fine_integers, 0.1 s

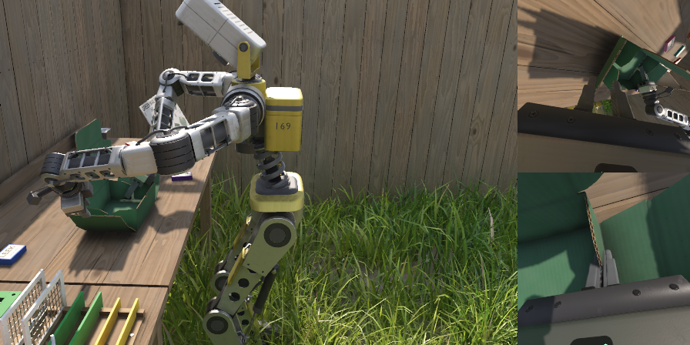R 459 -85 807, 56 0 -83, -1 -100 0, 2. L 455 309 932, 0 -65 -76, 26 -74 62, 24. Base. Camera -32 1484 1483, 2 -94 -35, -100 -3 2
45882,-8545,80747,30000,-144,9251,230,45546,30945,93203,24228,3179,-1178,2421,0,0,0

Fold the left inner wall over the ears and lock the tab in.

45856,-8608,80454,29947,-135,9444,16,45574,30938,93155,24241,3220,-1278,2421,0,0,1
